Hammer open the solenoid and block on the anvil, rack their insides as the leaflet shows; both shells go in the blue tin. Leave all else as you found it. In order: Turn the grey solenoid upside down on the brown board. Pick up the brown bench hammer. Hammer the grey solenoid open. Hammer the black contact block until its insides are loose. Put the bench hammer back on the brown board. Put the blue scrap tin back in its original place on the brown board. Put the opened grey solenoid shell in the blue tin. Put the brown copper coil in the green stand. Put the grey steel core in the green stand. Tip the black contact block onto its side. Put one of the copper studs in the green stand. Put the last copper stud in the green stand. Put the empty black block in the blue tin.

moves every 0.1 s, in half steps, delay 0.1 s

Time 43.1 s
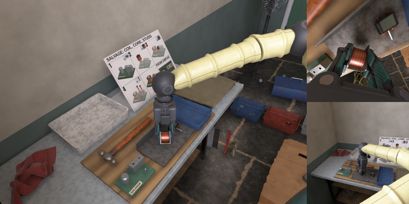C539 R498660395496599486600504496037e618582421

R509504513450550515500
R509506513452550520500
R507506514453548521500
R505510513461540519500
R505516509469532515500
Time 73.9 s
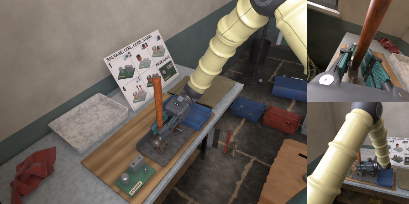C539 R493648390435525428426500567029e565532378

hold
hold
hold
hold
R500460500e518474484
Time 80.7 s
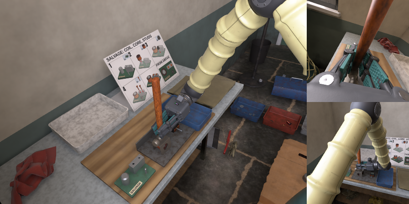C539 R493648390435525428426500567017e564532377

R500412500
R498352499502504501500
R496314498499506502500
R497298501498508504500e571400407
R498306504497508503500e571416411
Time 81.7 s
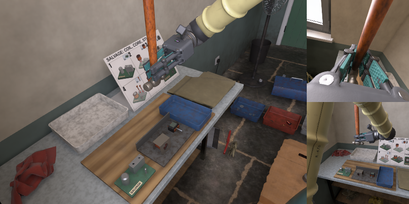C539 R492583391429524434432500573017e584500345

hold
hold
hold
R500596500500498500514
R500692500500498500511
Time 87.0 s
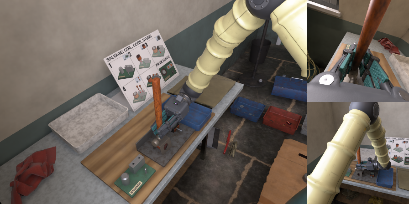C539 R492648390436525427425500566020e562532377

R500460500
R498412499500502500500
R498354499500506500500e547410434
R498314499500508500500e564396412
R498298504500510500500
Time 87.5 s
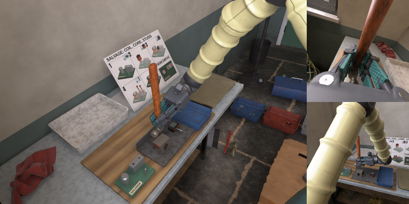C539 R492631390435526429426501568017e568521368

R497306503499510502500
R497344501498508504500
R499394502498506504500
R498446504
R499482502
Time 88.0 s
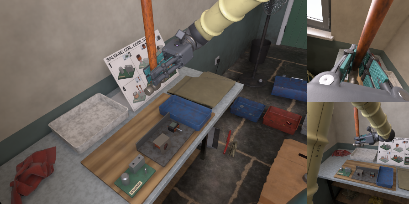C539 R492588391429526434432500573017e582500345

hold
hold
R501596498500500500514
R501692498500498500511
R497730503
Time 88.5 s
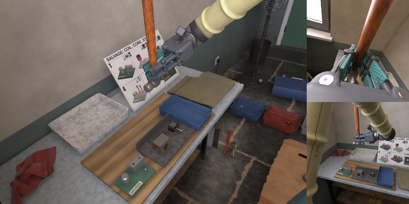C539 R492591390429525434432499573017e580502347

R501708503499494497500
R505678494501490498500
R502634495503490499500
R501588498501492498500
R501540498
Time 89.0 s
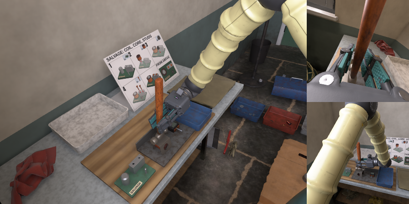C539 R492643391433524429427500569028e564529374

R501508498503498499500
hold
R500500500
hold
R501500498501500498471
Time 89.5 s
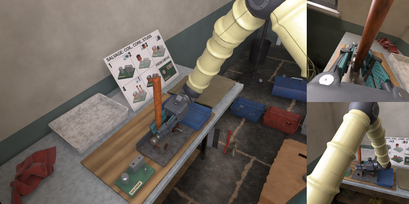C539 R492648391435525428426500567028e562532376

hold
R500500500
hold
hold
hold
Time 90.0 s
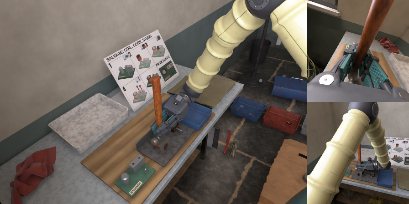C539 R492648391435526428426500567017e562532376

R500460500
R500410500500502500500
R499352497e547412435
R497312497
R498298499499502502500
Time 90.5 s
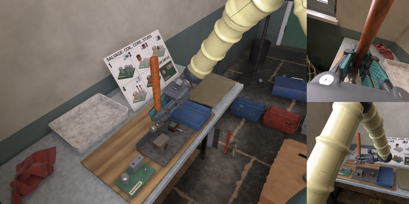C539 R492625391435526429426501568017e567521367

R497308497
R499346497
R498392499
R497444501497502501500
hold
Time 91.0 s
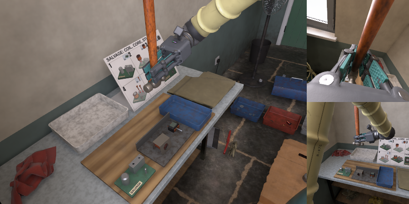C539 R491584390434526430427500569017e580501346

R500500500499500502500
hold
R500516500500500500515
R501594498500500500511
R500680500
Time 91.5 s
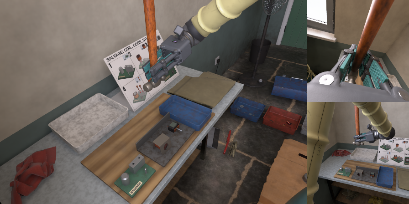C539 R491587390433525430428500569022e580501346

R498722504500498500500
R503710503501496498500
R504684500501496498500
R504634500503496499500e464582569
R504586502503496499500
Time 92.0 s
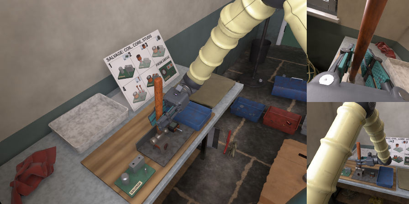C539 R492641390436524428425501567028e565525371

R504538500
hold
hold
hold
R500500500501500498471
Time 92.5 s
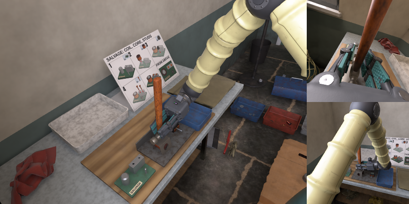C539 R492648391437525427425500566028e562532377

hold
R500500500500500500500
hold
hold
hold
R498460499
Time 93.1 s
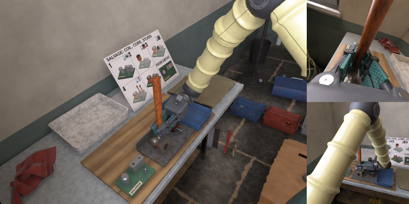C539 R492648391437525427424500566017e562532377

R498412499
R499354497
R499314497
R498296499499498502500
R497306497
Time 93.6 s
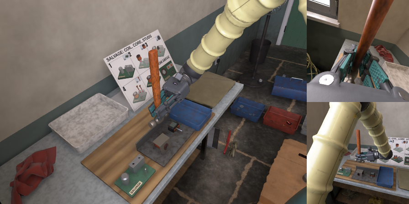C539 R492619391437526427425500566017e569515362

R497346497
R498392499
R499446502
R499484502
hold
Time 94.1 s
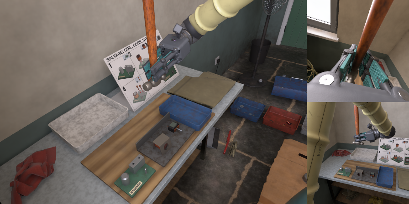C539 R492584390437526427424500565017e579502346

hold
R500598500500500500515e478532545
R502696501500500500511e449572589
R498736505e437596605
R500714504500502500500
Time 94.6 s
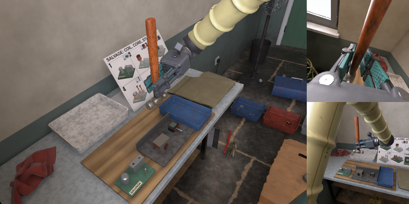C539 R492604390437525426424500565029e574509356

R505674498502504501500
R505628498503504499500
R502584501501504498500
R500538500
hold
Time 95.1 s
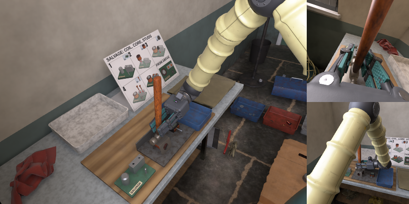C539 R492647391435524428425500567029e563532377

hold
hold
R500500500501500498471
hold
hold
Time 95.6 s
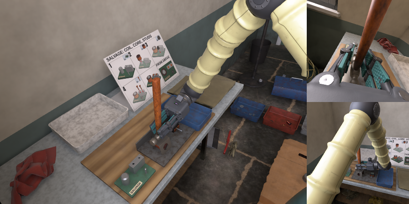C539 R492648391435525428426500567026e562532377

hold
hold
hold
R498460499
R498412499501502498500
R498352499500506500500
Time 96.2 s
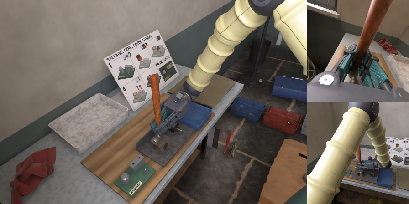C539 R492643391435525428426501567017e563530375

R499312497499510502500
R500298500498512504500
R500304500498512504500
R500346500497510503500e559438428
R498394499497508503500e545462454
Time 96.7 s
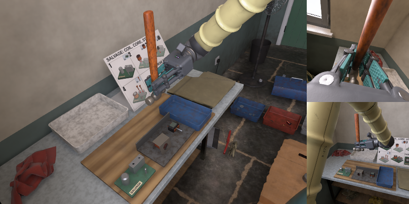C539 R492593391428525435433500574017e578504350

R497446501
R499484502
hold
hold
R500592500500500500514
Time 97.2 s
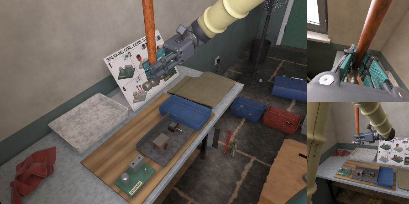C539 R491584391426523437435501576017e583499343

R501684498500498500512
R498722504500496500500
R501706503501490498500
R502686495503484497500
R500642496503484497500
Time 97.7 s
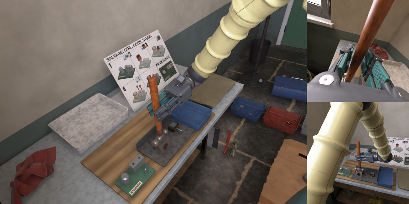C539 R492631391430523432431501572029e570518366

R500592500503486497500
R503542499503492497500
R501512498
hold
hold
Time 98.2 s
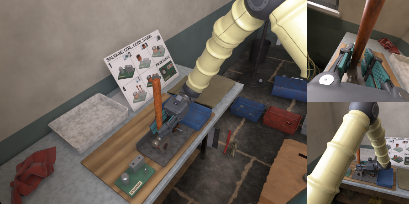C539 R492648391436525427425500566030e561533377

hold
hold
R498500499500500500470
hold
hold
hold
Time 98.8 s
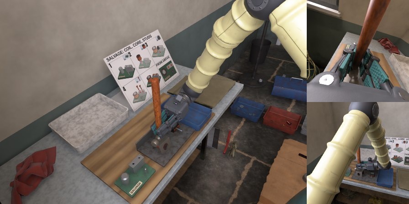C539 R492648391436525427425500566018e561533377

hold
hold
R498460499
R497412501500502500500
R500352500500506500500
R503312499499510502500
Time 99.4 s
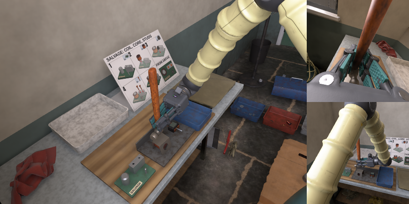C539 R492636391436525428426501567017e564527372

R502296501498512504500
R499304502497514503500
R497346501497512503500e559436428
R500394500498508504500
R499446502
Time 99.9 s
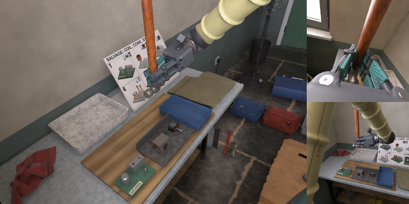C539 R492590391428524435433501574017e580502347

R499482502
hold
hold
R501592498500498500515
R501684498500498500511
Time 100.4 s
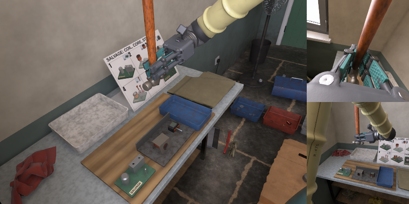C539 R492583391427523436434500575017e583499344

R497724503498498499500
R499710502501492498500
R502686495503486497500
R500640496503484497500
R498592499504486495500
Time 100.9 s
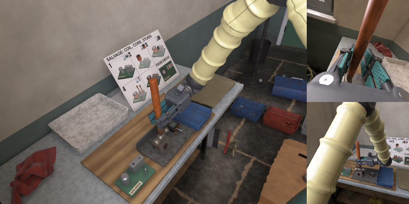C539 R492636391431523431429500571028e566524371

R501544498503492497500
hold
hold
hold
hold
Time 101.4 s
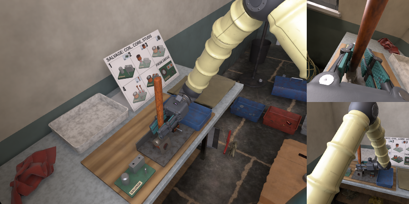C539 R492649391436525427425500566029e561533376

hold
R500500500501500498471
hold
R500500500500500500500
hold
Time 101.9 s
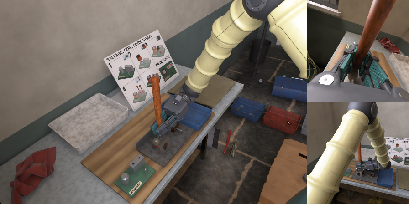C539 R492648391436526427425500566017e560533376

hold
hold
R498458499
R498410499500502500500
R498354499502506501500
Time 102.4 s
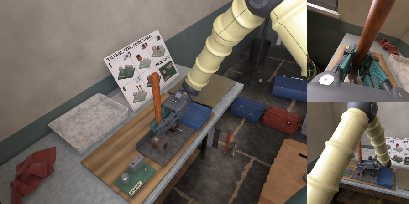C539 R491643391436525427425501566017e561531374

R495314498499510502500
R495300498499512502500e569396400
R493306497499514502500
R495346498497512501500
R495392498497508503500
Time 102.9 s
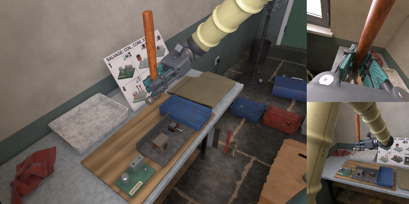C539 R490594390429526435433500574017e576505349

R497448501498504504500
R498484504
R499498502
hold
R501514498500500500514
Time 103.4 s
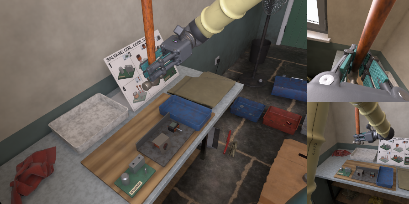C539 R490584391427524437435500576017e581499342

R501592498500498500512
R500676500
R500718504498498499500
R505706504501492498500
R509684500503484497500
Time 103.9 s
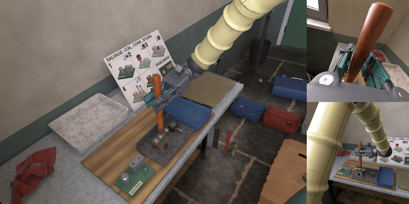C539 R490621391428523435433501574030e571512358

R507638499503484497500
R505588502501486498500
R504542500
hold
hold
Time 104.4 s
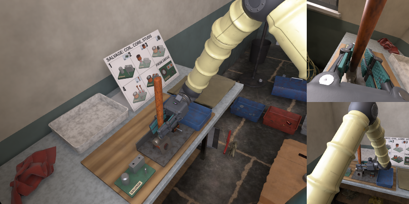C539 R492649391436524427425500566029e560533376

hold
hold
hold
R500500500500500500470
hold
hold
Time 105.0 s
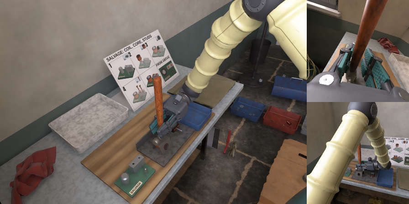C539 R492648391436525427425500566029e560533376

hold
hold
hold
R500458500
R497408501
R496350498502504501500
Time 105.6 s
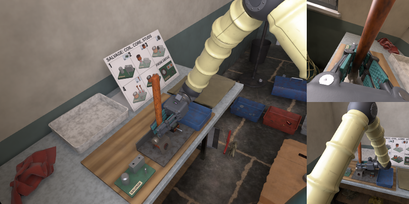C539 R491645391436525427425501566017e561531374

R495310496500506500500
R495296496500508500500
R493302497499508502500e567414410
R495342498498506504500e556440433
R496392498498504504500
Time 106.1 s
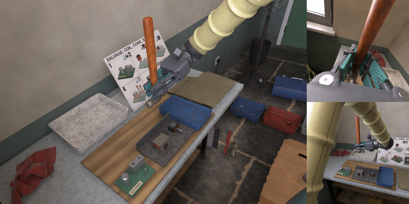C539 R490597391432526432429501571017e575505349

R496446500
R497482501
hold
hold
R500594500500500500515
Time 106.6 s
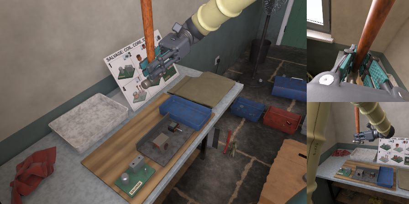C539 R490582390430525433430500572017e579500343

R500690500500500500512
R498730504498498499500
R505716504501494498500
R510690498502490496500
R509640500501490498500
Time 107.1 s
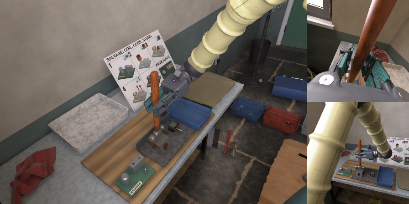C539 R490626391432524431429500570029e566519365

R507588503503490499500
R506542501
hold
hold
hold
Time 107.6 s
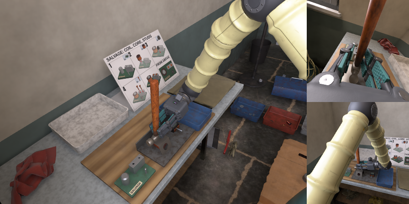C539 R492648391437525427424500565029e560533376

R485500495
R473500492e506502505
R476500494e511500509
Re505498502
hold
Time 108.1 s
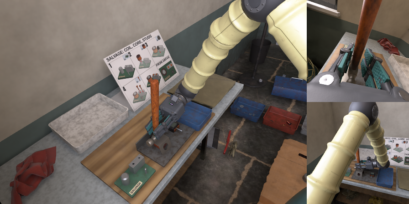C539 R488649390437525427424500565029e560534377

hold
hold
hold
R500500500500500500471
hold
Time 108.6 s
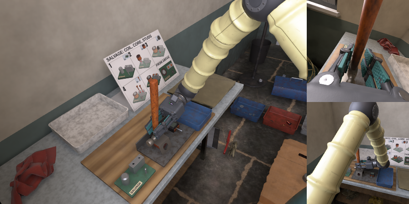C539 R488648390437525427424500565029e561533377

hold
hold
hold
hold
R500458500
R502410501
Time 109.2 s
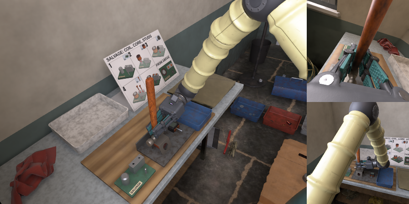C539 R488648391437525427424500565017e561534377

R504350500500502500500
R508310501499504502500
R509294504499504502500
R510304502497504503500e571418420
R508342501e560442444
